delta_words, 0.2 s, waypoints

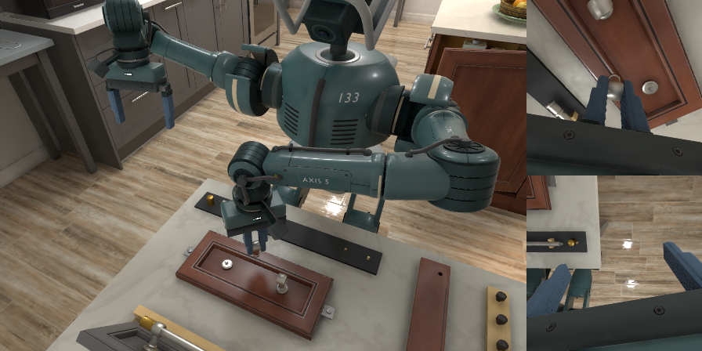R -268 389 650, -3 99 -13, -97 1 24, 110. L -27 553 431, 0 100 0, -96 0 -29, 16. Base. Camera 627, -1 65 76, 100 2 0

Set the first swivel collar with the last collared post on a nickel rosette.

R down 1 L left 43 down 4 near 2 ccw 28 close 7 B500500500
